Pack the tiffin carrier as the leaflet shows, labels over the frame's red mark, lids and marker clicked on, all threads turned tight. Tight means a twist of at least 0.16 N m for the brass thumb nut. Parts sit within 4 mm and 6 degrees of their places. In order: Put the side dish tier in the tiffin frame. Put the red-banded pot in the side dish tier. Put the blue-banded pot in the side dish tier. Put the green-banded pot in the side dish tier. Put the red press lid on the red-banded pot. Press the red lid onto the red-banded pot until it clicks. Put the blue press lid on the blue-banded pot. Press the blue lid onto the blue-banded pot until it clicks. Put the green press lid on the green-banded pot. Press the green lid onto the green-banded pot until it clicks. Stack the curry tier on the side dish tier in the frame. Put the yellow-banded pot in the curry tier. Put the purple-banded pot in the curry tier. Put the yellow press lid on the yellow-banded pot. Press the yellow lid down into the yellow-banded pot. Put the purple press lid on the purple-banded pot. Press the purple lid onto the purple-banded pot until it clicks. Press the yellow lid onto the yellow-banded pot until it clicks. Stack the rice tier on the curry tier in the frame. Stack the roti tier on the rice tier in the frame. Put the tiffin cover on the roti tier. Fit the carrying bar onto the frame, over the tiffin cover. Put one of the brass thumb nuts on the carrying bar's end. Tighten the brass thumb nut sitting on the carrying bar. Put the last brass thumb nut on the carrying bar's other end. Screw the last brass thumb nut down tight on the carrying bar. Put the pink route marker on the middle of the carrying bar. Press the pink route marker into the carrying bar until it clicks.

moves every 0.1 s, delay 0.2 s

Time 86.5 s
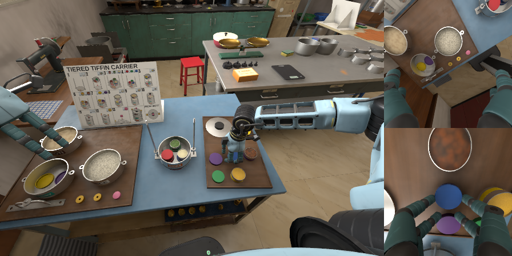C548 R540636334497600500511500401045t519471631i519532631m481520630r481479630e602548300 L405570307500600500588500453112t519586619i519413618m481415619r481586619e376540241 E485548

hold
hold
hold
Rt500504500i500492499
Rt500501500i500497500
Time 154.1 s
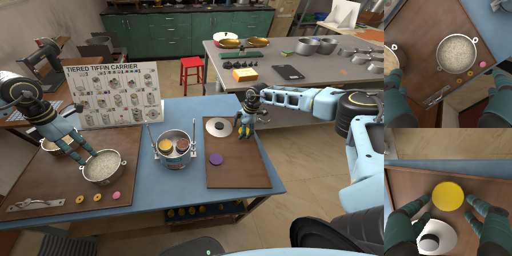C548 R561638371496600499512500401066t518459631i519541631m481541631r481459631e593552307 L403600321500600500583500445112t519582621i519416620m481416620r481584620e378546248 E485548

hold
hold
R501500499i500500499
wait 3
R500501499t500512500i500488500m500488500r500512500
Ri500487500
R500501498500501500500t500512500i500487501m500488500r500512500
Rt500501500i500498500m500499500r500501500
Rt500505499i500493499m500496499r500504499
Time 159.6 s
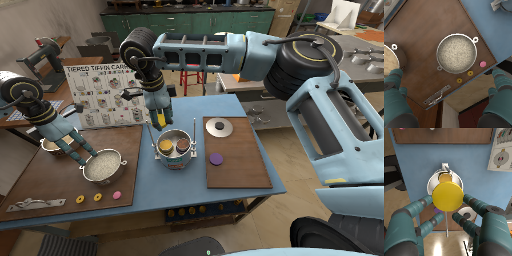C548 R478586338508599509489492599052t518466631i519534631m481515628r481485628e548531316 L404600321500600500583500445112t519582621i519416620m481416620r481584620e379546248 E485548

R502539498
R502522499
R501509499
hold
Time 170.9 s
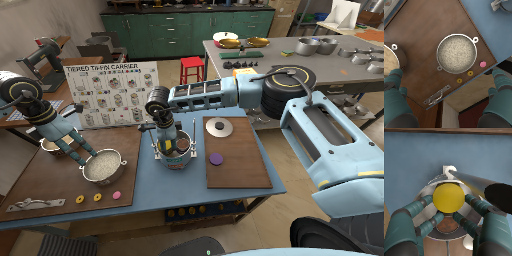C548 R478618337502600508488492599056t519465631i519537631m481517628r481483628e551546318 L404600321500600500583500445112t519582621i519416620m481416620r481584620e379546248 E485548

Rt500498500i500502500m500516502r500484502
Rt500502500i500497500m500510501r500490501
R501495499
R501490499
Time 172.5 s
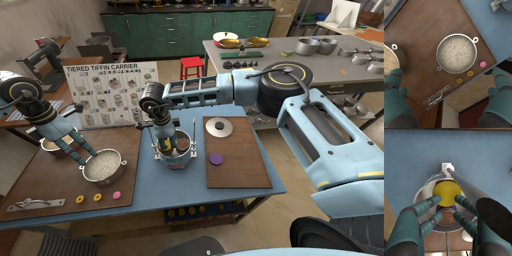C548 R479615338508599509489492599023t519480631i519520630m481518630r481482630e548544318 L404600321500600500583500445112t519582621i519416620m481416620r481584620e379546248 E485548

R501508499t500505499i500492498m500491498r500509498
R502509500t500499501i500500501m500501501r500499501
R502509501r500497501
Rt500496502
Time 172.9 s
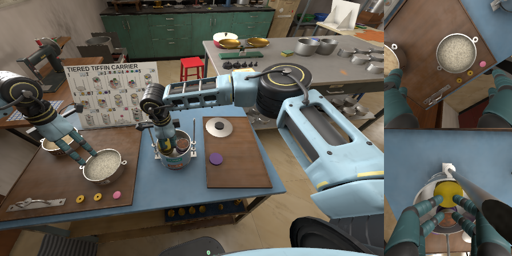C548 R478616338507599509489492599013t519485629i519514630m481513630r481487630e548545319 L403599321500600500583500445112t519582621i519416620m481416620r481584620e379546249 E485548

Rt500495502
Rt500495503i500503500
Rt500494503m500501500
Ri500503501
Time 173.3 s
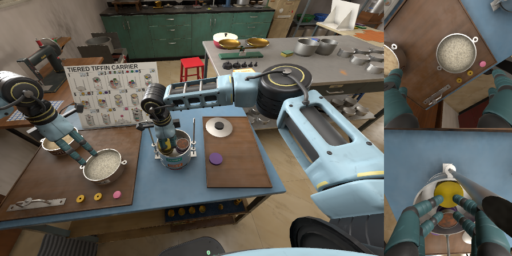C548 R478616338506599508489492599015t519484629i519516631m481517631r481483631e548545319 L403600321500600500583500445112t519582621i519416620m481416620r481584620e379546249 E485548

R501509501t500494503i500501500
R501510500t500493504
R502511500
Rt500492504
R502511501
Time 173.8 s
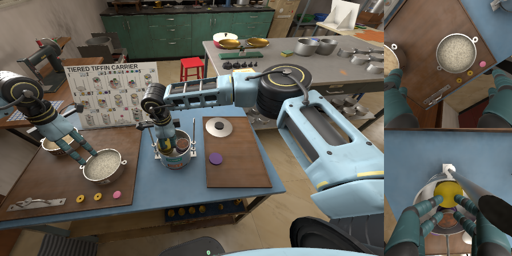C548 R478616338506599508489493599018t518484630i519519631m481518631r481483631e548545319 L403599321500600500583500445112t519582621i519416620m481416620r481584620e379546250 E485548

Rt500491504
Rt500490504
R502510501t500484503i500505500m500506500r500494500
R502504501t500469501i500517500m500517500r500482500
R502497500t500461500i500520500m500520500r500480500
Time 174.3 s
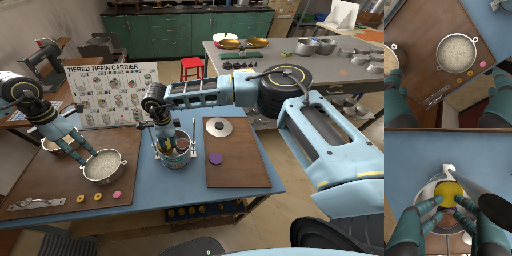C548 R478616339506600508489493599018t518484630i519519631m481518631r481483631e548545319 L403600321500600500583500445112t519582621i519416620m481416620r481584620e379546250 E485548

R502490498t500462498
R501483498t500482498i500509500
R501478497t500506500i500503500
R501480497t500512501r500498500
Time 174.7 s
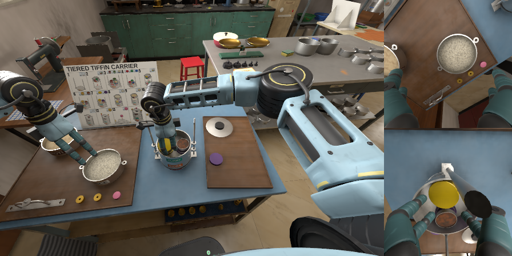C548 R479615338507599508489493599070t519449631i519536631m481536632r481465631e549544318 L404600321500600499583500445112t519582621i519416620m481416620r481584620e379546248 E485548

R501486499t500513501
Rt500508500
hold
hold
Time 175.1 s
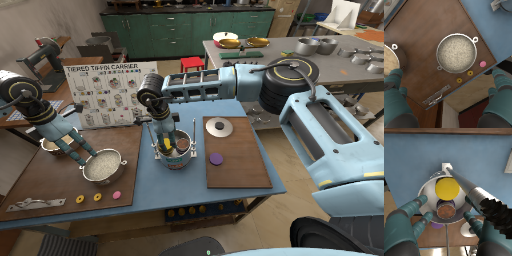C548 R479608338508599509489492599066t519457631i519539631m481539631r481462631e549541318 L404599321500600500583500445112t519582621i519416620m481416620r481584620e379546248 E485548

hold
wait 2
R501486499
R501470499
R501449499
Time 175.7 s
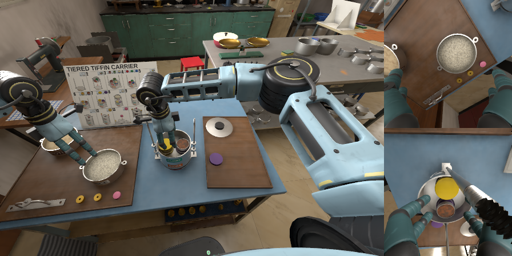C548 R479608338508599509489492599062t519461631i519539631m481539631r481461631e549541318 L404599321500600500583500445112t519582621i519416620m481416620r481584620e379546248 E485548

R502436499t500498500i500502500m500502500r500498500e501470493
R502431499500501500500
R503435499499503500500i500502500r500498500
R508451498499506500500
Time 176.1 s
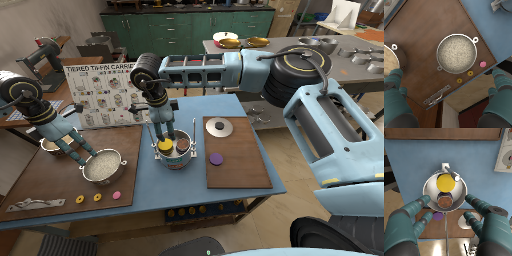C548 R478593338507599509489492599062t519461631i519539631m481539631r481461631e549534316 L404599321500600500583500445112t519582621i519416620m481416620r481584620e379546248 E485548

R517468496499509500500
R535486494499514500500
R551497492498518501500
R566502489498522501500
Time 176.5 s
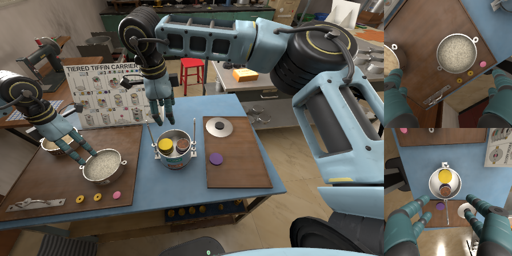C548 R481574337508599508495492600065t519459631i519541631m481540631r481459631e551526314 L404599321500600500583500445112t519582621i519416620m481416620r481584620e379546248 E485548

R573502487497523501500
R570501487497522501500e564505485
R560503489498520501500
R545513491498518501500
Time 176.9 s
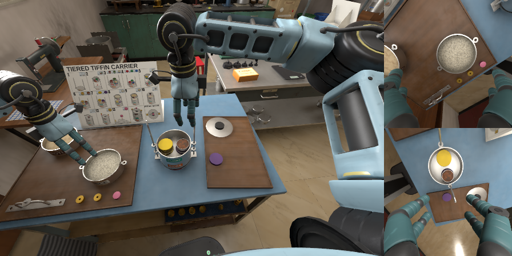C548 R501574334507600505519494598065t519459631i519541631m481540631r481459631e571527312 L404599321500600500583500445112t519582621i519416620m481416620r481584620e379546248 E485548

R533526494498516501500
R529544495498518501500
R530558495498521501500
R528568494498524502500e527527489
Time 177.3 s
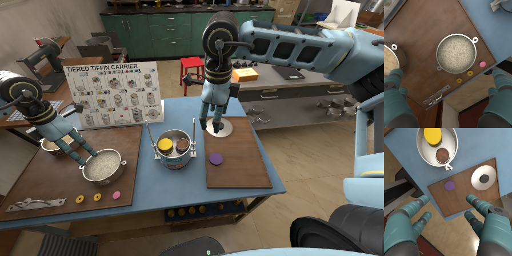C548 R517576331506600502538496592065t519459631i519541631m481540631r481459631e588530307 L403599321500600500583500445112t519582621i519416620m481416620r481584620e378546248 E485548

R524573494499523502500e520525491
R515572496500516502500
R507568497500508501500
R502555499
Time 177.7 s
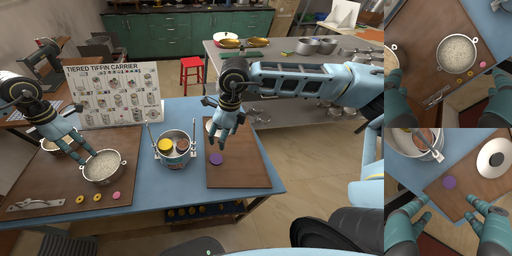C548 R527600329503600498563499577066t519459631i519541631m481540631r481459631e597539304 L403599321500600500583500445112t519582621i519416620m481416620r481584620e378546248 E485548

R501541499
R501523499
hold
R500502499
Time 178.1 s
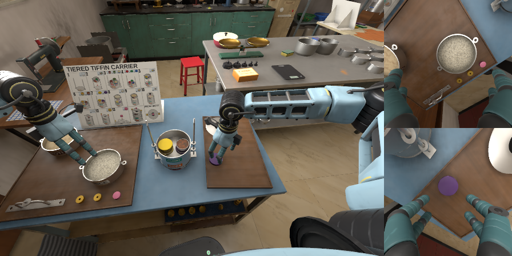C548 R529621329503600497569500572066t519459631i519541631m481540631r481459631e597546304 L403599321500600500583500445112t519582621i519416620m481416620r481584620e379546248 E485548

hold
hold
hold
R500512500
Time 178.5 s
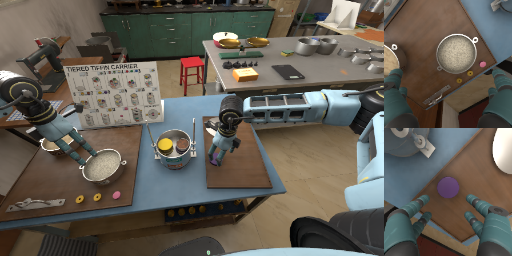C548 R529624329502600498569500573066t519459631i519541631m481540631r481459631e597547305 L403599321500600500583500445112t519582621i519416620m481416620r481584620e378546248 E485548

R499525500
R499533500
R500531500
R500523499
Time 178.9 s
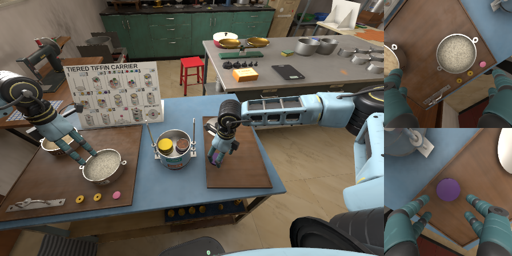C548 R529629329503600497569500573066t519459631i519541631m481540631r481459631e596549305 L403599321500600500583500445112t519582621i519416620m481416620r481584620e379546248 E485548

R501516499
hold
hold
R500500499
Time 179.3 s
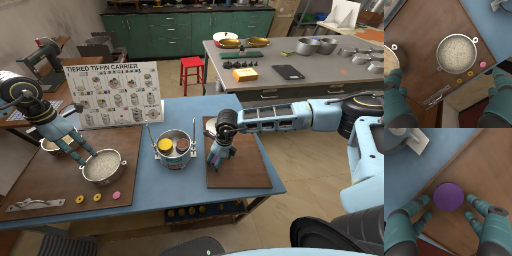C548 R529637329503600497569500573066t519459631i519541631m481540631r481459631e594552307 L403599321500600500583500445112t519582621i519416620m481416620r481584620e379546248 E485548

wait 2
R500500499t500512500i500488500m500489500r500512500
R500501499m500488500
Rt500512500i500488500m500488500r500512500
Rt500501499i500496499m500499499r500501499
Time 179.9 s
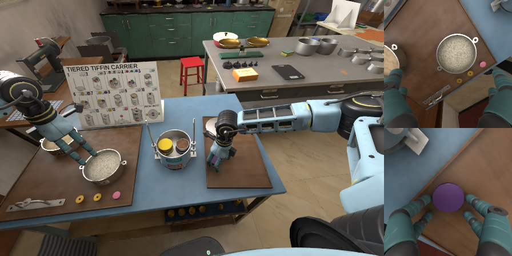C548 R529638329502600498569500573057t519465631i519538631m481536632r481464631e594553307 L403599321500600500583500445112t519582621i519416620m481416620r481584620e379546248 E485548

Rt500504499i500490499m500496499r500504499
Rt500507498i500483497m500491497r500509497
Rt500509498i500482497m500489497r500511497
Rt500512498i500480496m500489497r500511497
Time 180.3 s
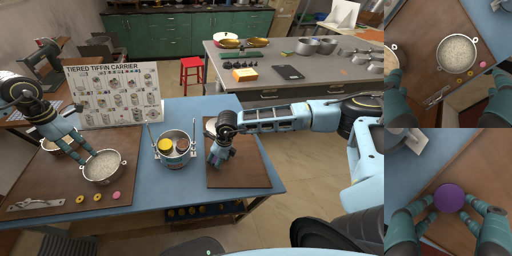C548 R529638329502600498569500573054t519467631i519537631m481529631r481471631e594553307 L403599321500600500583500445112t519582621i519416620m481416620r481584620e379546248 E485548

R501498499i500480497
R501495499r500504500
R500490499i500481497m500498500
R500488499
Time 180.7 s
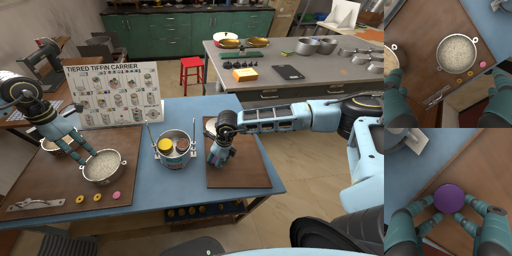C548 R529638329502600498569500573052t519468630i519536631m481518628r481482628e594553307 L403599321500600500583500445112t519582621i519416620m481416620r481584620e379546248 E485548

R500490499
hold
hold
hold
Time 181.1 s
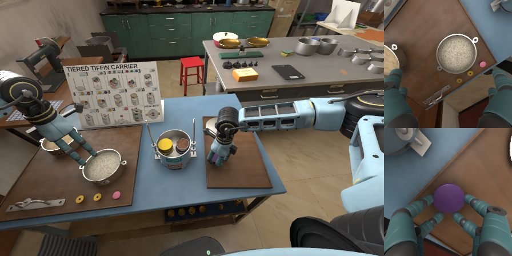C548 R529634329502600498569500573052t519468630i519536631m481516628r481484628e595552306 L403599321500600500583500445112t519582621i519416620m481416620r481584620e379546248 E485548

R501485499e501492500
R501468499
R500448499
R500436499500501500500
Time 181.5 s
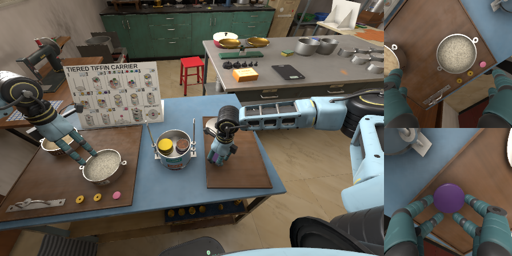C548 R529633329502600498569500573052t519468630i519536631m481516628r481484628e595551306 L403600321500600500583500445112t519582621i519416620m481416620r481584620e379546248 E485548

R499432500500507499500
R498434500499515499500
R494442501499526498500e493476501
R490449501499535498500
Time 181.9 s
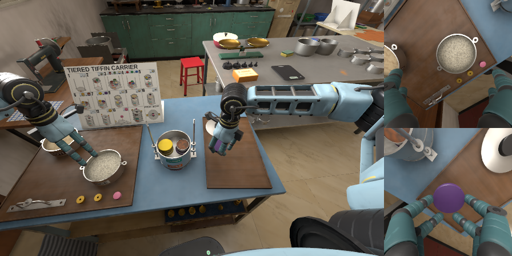C548 R528611329502600499572499569052t519468630i519536631m481516628r481484628e598545304 L403600321500600500583500445112t519582621i519416620m481416620r481584620e378546248 E485548

R485454502499541498500
R481456503499542498500
R479458503499543498500
R478459504499542498500
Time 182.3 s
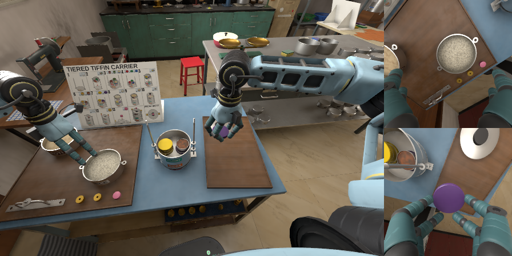C548 R525592330503600496594499534052t519468630i519536631m481516628r481484628e596537304 L403599321500600500583500445112t519582621i519416620m481416620r481584620e379546248 E485548

R475462504499543499500
R471467505499543499500e470479508
R464478507499543499500e465481509
R459488508499542499500
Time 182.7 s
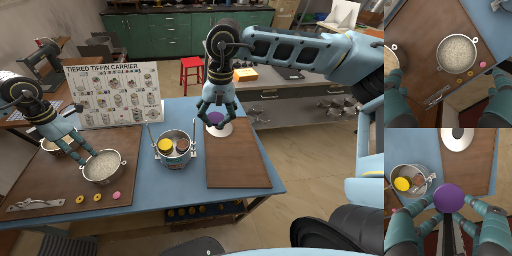C548 R516578332502600494598497483052t519468630i519536631m481516628r481484628e588530307 L403599321500600500583500445112t519582621i519416620m481416620r481584620e379546248 E485548

R456496508499542499500
R455499509499542500500
R456501509499542500500
R459503508499541501500
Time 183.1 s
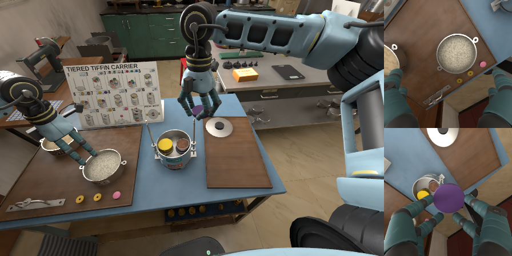C548 R502573335500600491577494436052t519468630i519536631m481516628r481484628e575524310 L404600321500600500583500445112t519582621i519416620m481416620r481584620e379546248 E485548

R466511506499539501500
R476522504499536501500
R487539502500530501500e492509504
R496553501500524501500
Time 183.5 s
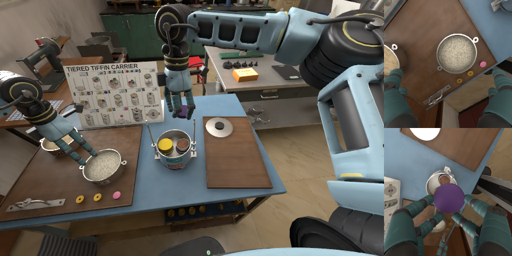C548 R488576338496599490537492408052t519468630i519536631m481516628r481484628e562523313 L404600321500600500583500445112t519582621i519416620m481416620r481584620e379546248 E485548

R501564500500514501500
R502566500
R502557499
R502544499
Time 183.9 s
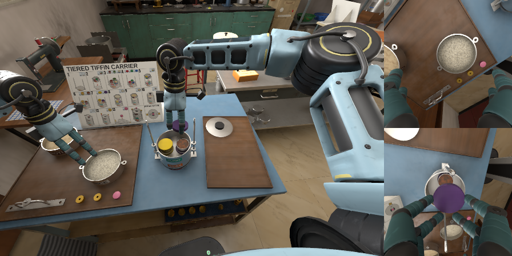C548 R485594339493599491512492401052t519468630i519536631m481516628r481484628e560527314 L404599321500600500583500445112t519582621i519416620m481416620r481584620e379546248 E485548

R502525498501500501500
hold
hold
hold
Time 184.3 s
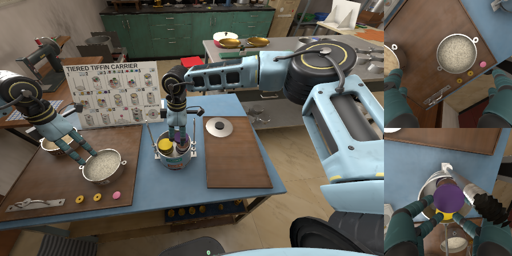C548 R485608338493599491511492401052t519468630i519536631m481516628r481484628e559534316 L404599321500600500583500445112t519582621i519416620m481416620r481584620e379546248 E485548

R501500500
hold
R501500499
R501501499
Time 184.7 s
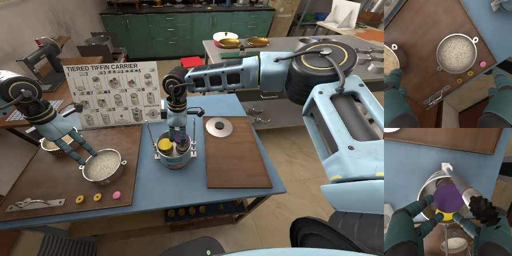C548 R486608339492599491511492401052t519468630i519536631m481516628r481484628e559534317 L404599321500600500583500445112t519582621i519416620m481416620r481584620e379546248 E485548

R503509499
R504516500
R505519500
R504517500
R503513499
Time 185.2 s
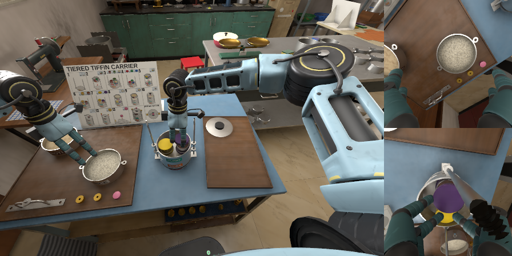C548 R486611339492599491511492401052t519468630i519536631m481516628r481484628e559536317 L404599321500600500583500445112t519582621i519416620m481416620r481584620e379546248 E485548

R501509499
R501505499
hold
hold
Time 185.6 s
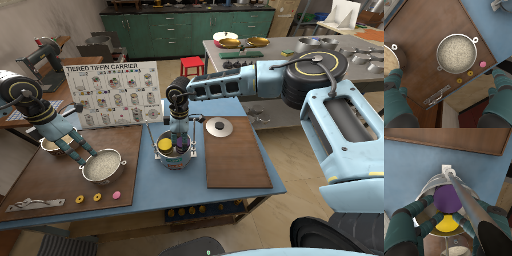C548 R487616339492599491511492401052t519468630i519536631m481516628r481484628e559538317 L404599321500600500583500445112t519582621i519416620m481416620r481584620e379546248 E485548

hold
R501500499t500509499i500485498
Rt500503500i500495500
R501501499t500499500i500501500m500501500r500499500
Rt500497500i500503500m500503500r500497500
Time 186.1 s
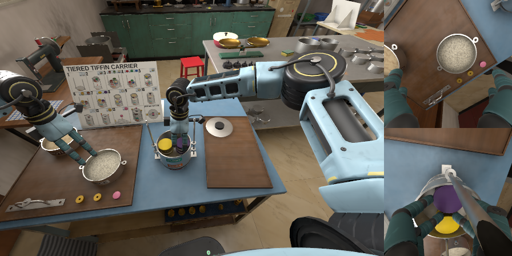C548 R487617339492599491511492401052t519467631i519536631m481516628r481484628e559538317 L404599321500600500583500445112t519582621i519416620m481416620r481584620e379546248 E485548

Rt500495500i500505500m500506501r500494501
Rt500491500i500508500m500518502r500481502
Rt500495500i500505500m500518503r500481502
R501499499t500499500i500499500m500515502
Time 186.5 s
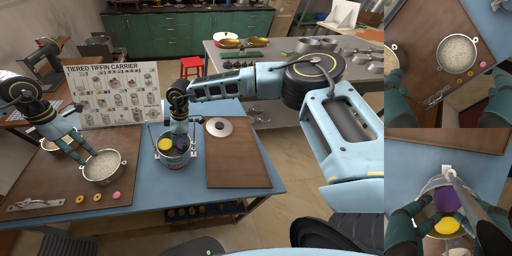C548 R487617339492599491511492401061t519463631i519540631m481520628r481480629e559539317 L404599321500600500583500445112t519582621i519416620m481416620r481584620e379546248 E485548

R501495500i500496500m500509501r500492501
R501491500i500496500
R501489499t500501500
R501490498t500505500i500496500m500495500r500505500
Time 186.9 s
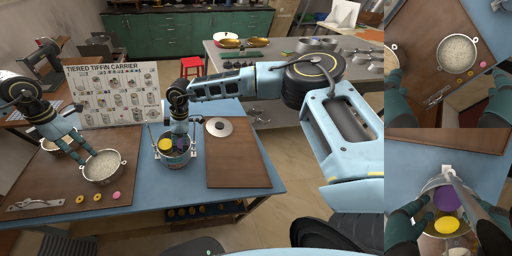C548 R487617339492599491511492401065t519460631i519542631m481536631r481464631e559538317 L404599321500600500583500445112t519582621i519416620m481416620r481584620e379546248 E485548

R499493498t500512500i500488500m500488500r500512500
R498497498t500512500i500488500m500488500r500512500
R498500498t500512500i500488500m500488500r500512500
Rt500511500i500488500m500490500r500510500
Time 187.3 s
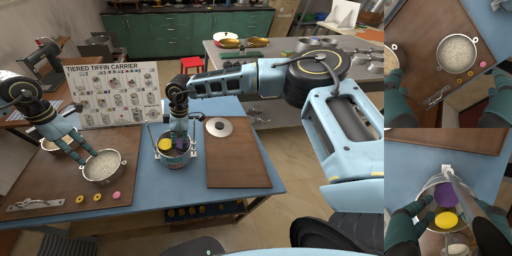C548 R487614339492599491511492401055t519465631i519536631m481534631r481466631e560537317 L404599321500600500583500445112t519582621i519416620m481416620r481584620e379546248 E485548

R500501499t500503500i500495499m500495499r500505499
R501501499t500502500i500497500m500497500r500503500
R501501499t500502499i500497499m500497499r500503499
R501502499t500506499i500491498m500492498r500509498
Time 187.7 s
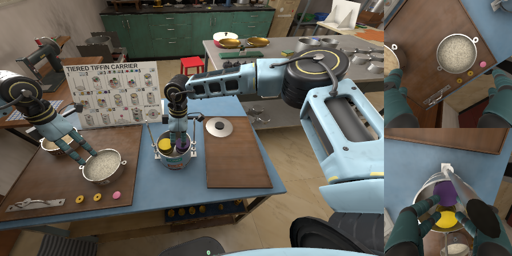C548 R486614338492599491511492401028t519478631i519523631m481521631r481479631e559537317 L404599321500600500583500445112t519582621i519416620m481416620r481584620e379546248 E485548

R501504500t500501500i500499500m500499500r500501500
R501506500t500503500i500495499m500495499r500505499
R501507499t500500501i500500501m500500501r500500501
R501509499t500503500i500494499m500495499r500505499
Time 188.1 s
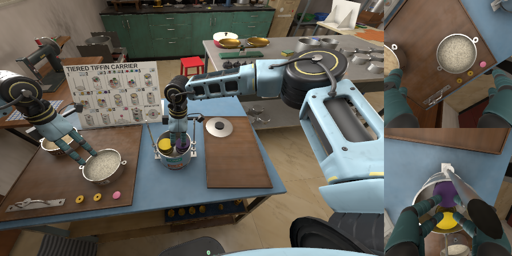C548 R486615339492599492511492401020t519482630i519518630m481517630r481483630e559538317 L404599321500600500583500445112t519582621i519416620m481416620r481584620e379546248 E485548

Rt500497501i500502501m500503501r500497501
Rt500496502r500496501
R502508498t500495503
Rt500495503i500504501
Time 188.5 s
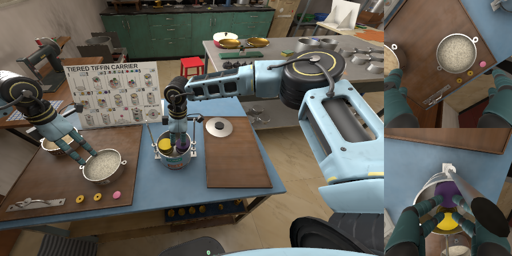C548 R486616339493599493511494401015t519485629i519515630m481516630r481485630e558538318 L403599321500600500583500445112t519582621i519416620m481416620r481584620e379546249 E485548

Rt500494503
Rt500493503i500503501
hold
Rt499492504
R502507498t499491504
R502496499
R502481501t500491503i500499500e503490498
